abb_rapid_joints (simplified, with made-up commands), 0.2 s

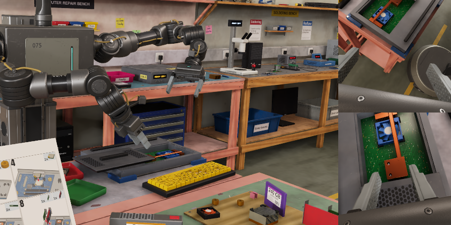R joints 78 4 -77 75 -62 2 -116, 550 128 875, -2 63 -78, 100 4 0, 46. L joints 32 101 -28 121 -50 33 -113, 394 427 1002, 30 -60 -74, -90 -44 0, 110. Torso joints 662. Camera 1819 -773 1327, -76 61 -22, 62 79 5
T_ROB_R: MoveAbsJ [77.8,3.9,-77.5,74.6,-62.2,1.6,-116.3], v10, fine, tool0;
T_ROB_R: g_MoveTo 46.3;
T_ROB_L: MoveAbsJ [32.0,101.4,-27.5,121.3,-50.3,33.0,-112.6], v10, fine, tool0;
T_ROB_L: g_MoveTo 110.0;
Set_torso [662.4];

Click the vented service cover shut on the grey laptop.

T_ROB_R: MoveAbsJ [77.1,12.5,-74.4,82.6,-62.7,3.8,-116.3], v300, fine, tool0;
T_ROB_R: g_MoveTo 38.5;
